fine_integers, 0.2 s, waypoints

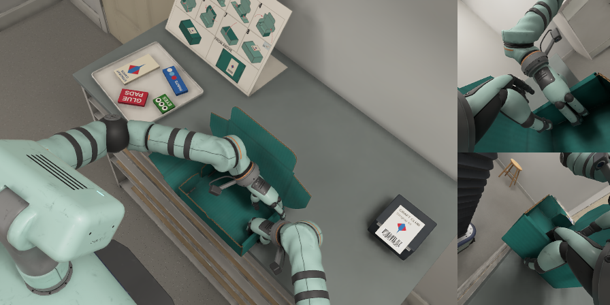R 452 -93 19, 0 5 -100, -2 100 5, 7, tips 13 30 104, 18 49 105, 3 50 104. L 498 -83 97, 7 -25 -97, -26 93 -26, 42, tips 12 -2 105, 13 -76 105, 5 -36 62. Base. Camera 77 -314 1110, 39 36 -85, 72 -69 4
45243,-9327,1854,-235,31391,778,684,1310,3012,10355,1804,4946,10464,341,4965,10364,49832,-8310,9741,-4126,30551,-3977,4165,1235,-215,10477,1251,-7631,10526,518,-3649,6235,0,0,0

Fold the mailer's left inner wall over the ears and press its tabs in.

45202,-9246,1665,-136,31405,808,906,1309,2860,10356,1804,5102,10474,341,5116,10364,49861,-8310,9654,-4129,30559,-3974,4109,1230,-227,10478,1258,-7624,10509,516,-3647,6222,18,4,-2
